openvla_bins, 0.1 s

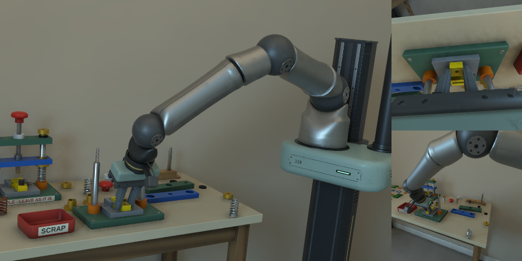R -176 179 1395, -31 80 51, -83 3 -55, 23. Base. Camera 1304, 9 -98 -19

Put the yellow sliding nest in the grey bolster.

128 128 128 128 128 128 83 128 128 128
